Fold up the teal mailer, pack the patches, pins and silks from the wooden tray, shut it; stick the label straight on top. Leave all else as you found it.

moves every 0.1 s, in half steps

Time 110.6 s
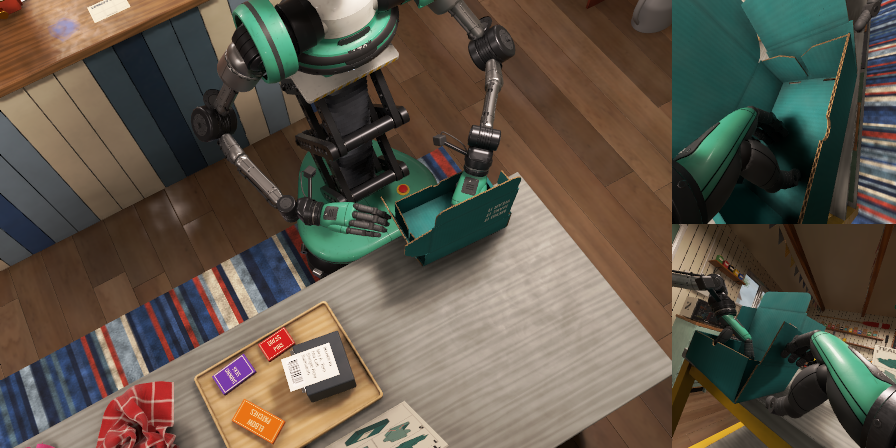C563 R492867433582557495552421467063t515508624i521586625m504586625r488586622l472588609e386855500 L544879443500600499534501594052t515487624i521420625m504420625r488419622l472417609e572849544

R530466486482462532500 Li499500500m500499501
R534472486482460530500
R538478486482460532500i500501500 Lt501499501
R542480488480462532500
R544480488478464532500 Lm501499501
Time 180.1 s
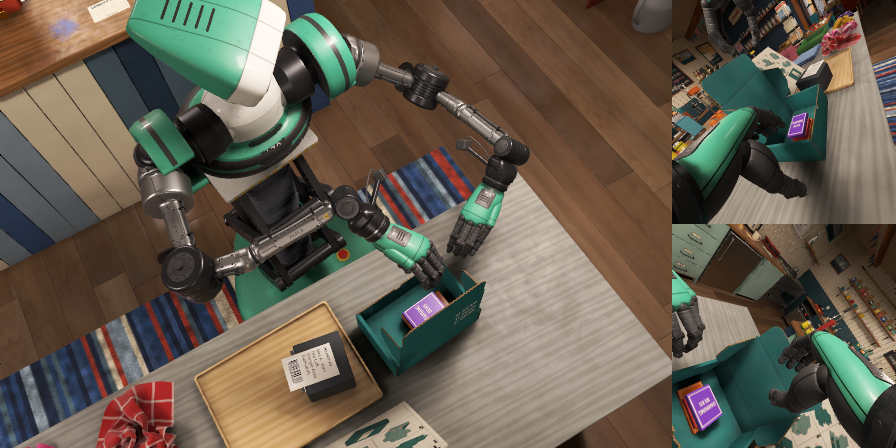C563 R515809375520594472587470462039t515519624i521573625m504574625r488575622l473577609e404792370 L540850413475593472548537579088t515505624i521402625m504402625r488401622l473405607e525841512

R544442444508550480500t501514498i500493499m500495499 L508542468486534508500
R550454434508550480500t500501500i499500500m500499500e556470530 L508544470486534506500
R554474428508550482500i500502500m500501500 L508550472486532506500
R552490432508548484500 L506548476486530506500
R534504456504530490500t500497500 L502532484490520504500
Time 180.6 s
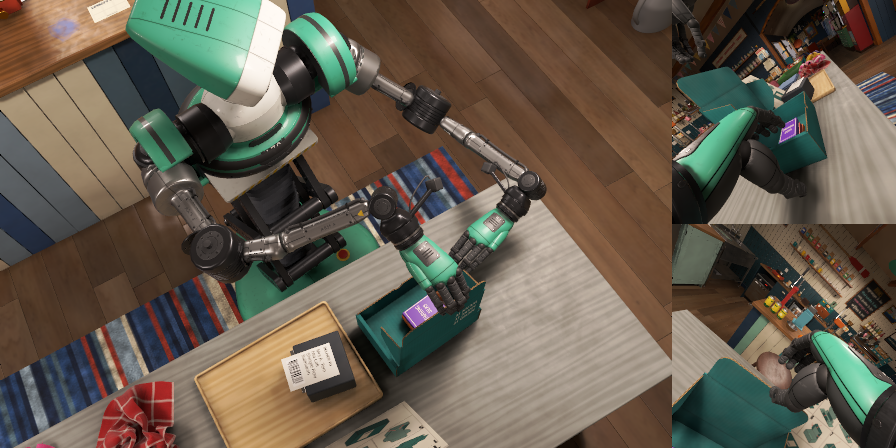C563 R526801360521593471561464430036t515522624i521573625m504573625r488574622l473576609e418787378 L542860406462587470564549559088t515505624i521402625m504402625r488401622l473405607e524840494

R514504482500512494500 L502512494
R500504498498502498500 L500502500
hold
hold
hold
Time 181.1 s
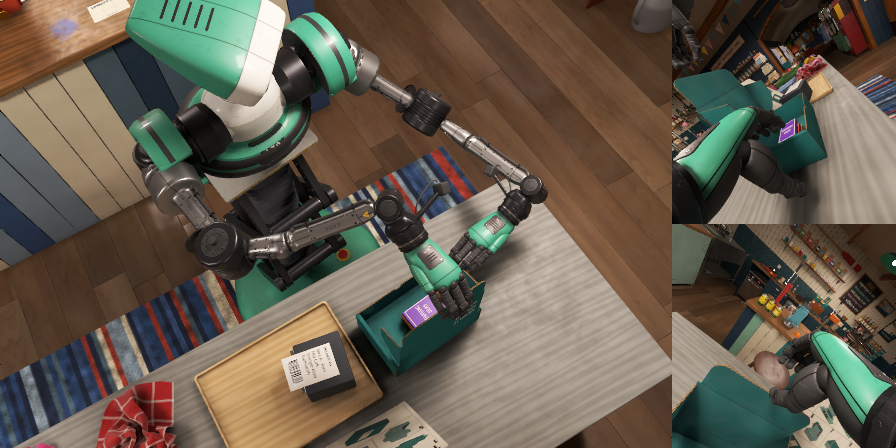C563 R528801358522593469556462426038t515521624i521573625m504573625r488574622l473576609e421787380 L542861405460586469566550556088t515505624i521402625m504402625r488401622l473405607e524839491

hold
L498502504
R500502500
hold
hold
hold
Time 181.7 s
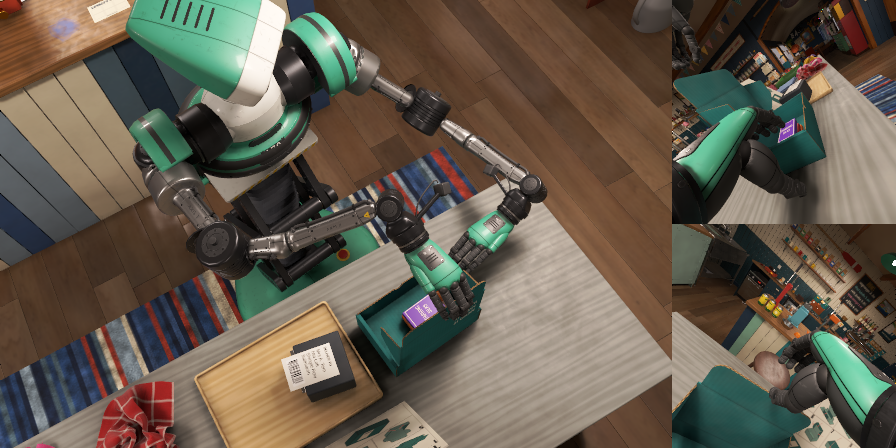C563 R528801357522593469556462427038t515521624i521573625m504573625r488574622l473576609e421787380 L541861406460586469566550556088t515505624i521402625m504402625r488401622l473405607e524840492

R498528502498504498500 L500518498498504500500
R498554504496506496500 L502532496498508500500
R498572504496508494500 L502542494498510502500
R498568502496508494500 L504542494496510502500
R498546502 L502544494496510500500
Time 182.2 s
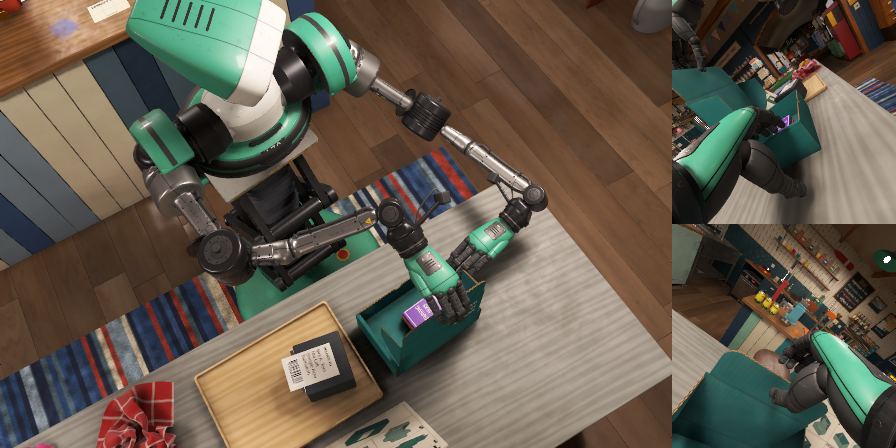C563 R528813358523591466552459425038t515521624i521573625m504573625r488574622l473576609e420794379 L542868404457585470568552551089t515505624i521401625m504401625r488401622l473405607e524839487

L502542496498510500500
L500536498m500503501
L500532498i499506502m500506502
Li500509502m500508502
Li500511503m500510503r500504501
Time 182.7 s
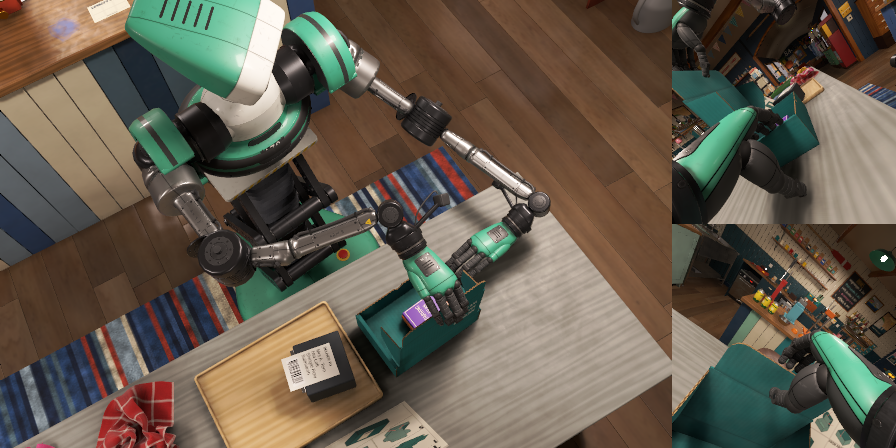C563 R528815359524591465551458425038t515521624i521573625m504573625r488574622l473576609e420795379 L543870404454583468569556545095t515505624i521395623m504395624r488398621l473405607e524836482

L496526498508500494500i500512503m500512503r500505501
Li499513503m500513503
Li499514503r500505501
Li499514503m500513502
Li499515503m500514502
R504504494 Lm500514502
Li500516503m500514502
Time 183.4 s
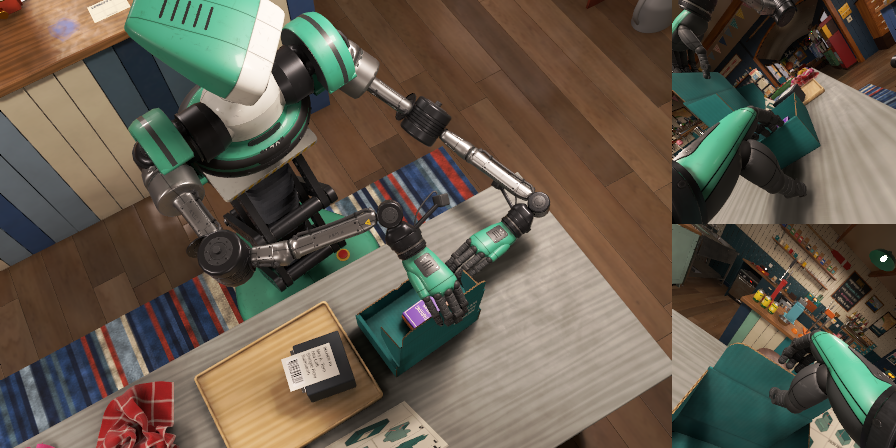C563 R527815358524591465551458425038t515521624i521573625m504573625r488574622l473576609e420795378 L542869404454582467569557545092t515505624i521398625m504398625r487401622l473405607e524836482

Lm500515502r500503500
Li500516503
Li499517503m500515502
Lm500515502
Rt500505500i500496500m500495500r500494500l500495500 Lr500501500
L500528500i500517502m500516501
R502508498492502496500i500496500m500495500r500494500l500495500e494494496 L500526500i500518502r501500500
R498512504478502486500t500504500i500495500m500495500r500494500l500495500 Lr500499500
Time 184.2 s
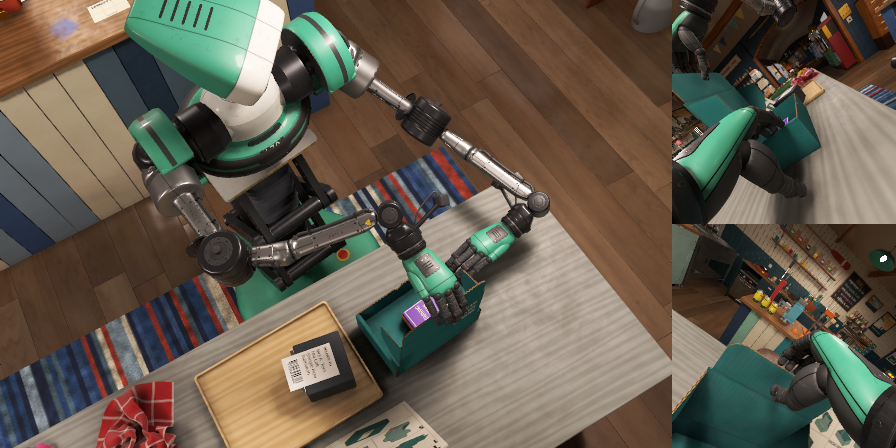C563 R527815358524590464550456425029t515525624i521569625m504569625r488568622l473571609e420794378 L542869404454582467569557545088t515505624i521402625m504402625r488403622l473404607e524836482

R496516508466500478500m500495500r500494500l500495500 Lr500498500
R494520510462500474500t500503500i500495500m500495500r500494500l500495500
R496522510462500474500t500504500i500495500m500495500r500494499l500495500 Lm501513501
R496528510462500476500t500504500i500495500m500495500r500494499l500495500
R498532508462500476500t500504500i500495500m500495500r500494500l500497500e496524500
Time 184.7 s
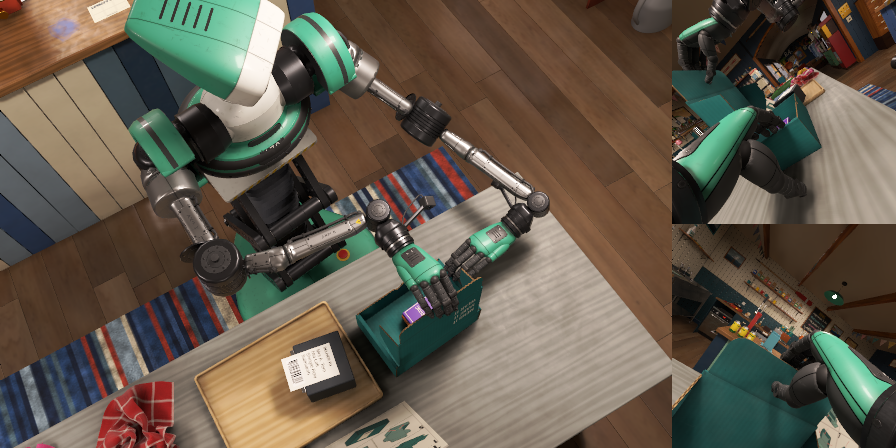C563 R526817361541567438537426444017t515530624i521562625m504561626r488558621l472565610e416800376 L542868403454583468569556545088t515505624i521402625m504402625r488401622l473404607e524836482

R498542504462502474500t500498500i500495500m500495500l500499500e506526506
R502554500462502474500i500495500m500495500r500495500 Lm500512501
R508570492464502476500i500500499m500494500r500499500 Li499514501
R512580484468500478500i500499499m500494500
R518582478474500482500t501509499i500495499m500499499r500499499
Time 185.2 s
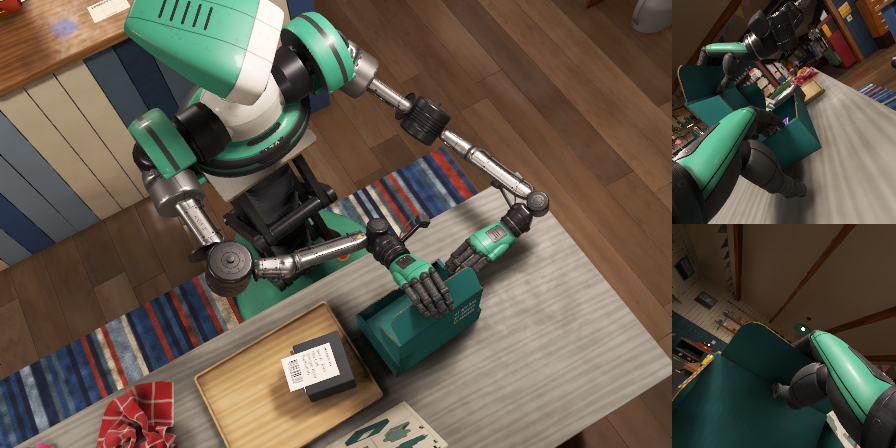C563 R526826361552535422519406471014t515528624i521560625m504552626r488554622l472567610e418809379 L542868404454583468569556545088t515505624i520402625m504402625r488401622l473404607e524836482

R516568478482500488500t502516496i499491498m500499498r500498499 Li500514502m501511501
R512546484492500494500t502520493i499488496m501494495l501497499
Rt502515494m501490495
Rt501508497 Li500513502
R496528506508500504500t500502500e496498496 Li501513502m501510501
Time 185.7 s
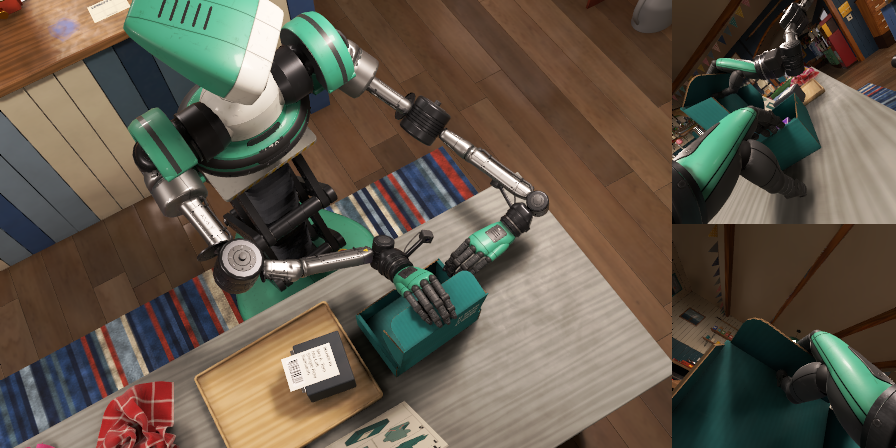C563 R527830359554523419513403481000t517547619i521560626m504560627r486560624l472564609e421814382 L542868404454583467569556545088t515505624i520402625m504402625r488401622l473404607e524836482

R476520536510500506500e486492486
R460516560514500510500e478492482
R454516570516502510500e478496484
R454518570518502512500e482500488
R454520572518500512500t501507497i500490497r501495498e480518492
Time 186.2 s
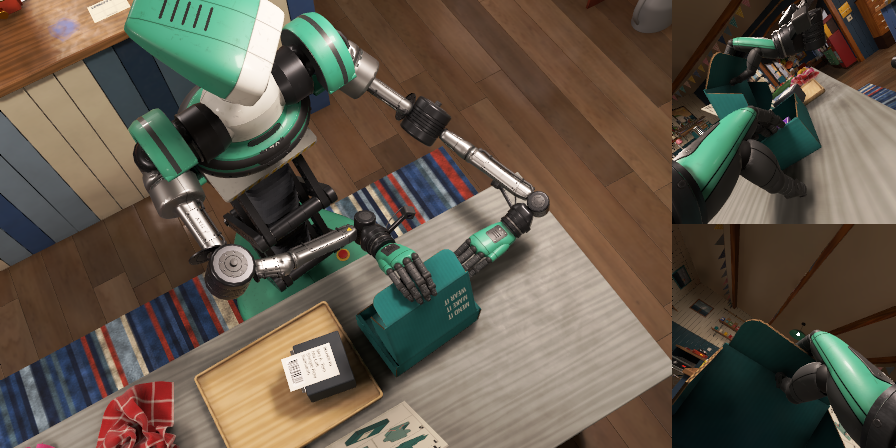C563 R517831374553533422519406472000t516543621i521556625m504556626r487557623l473563609e417812378 L542869403454583468569556545089t515505624i522401625m504402625r488401622l473404607e524836482

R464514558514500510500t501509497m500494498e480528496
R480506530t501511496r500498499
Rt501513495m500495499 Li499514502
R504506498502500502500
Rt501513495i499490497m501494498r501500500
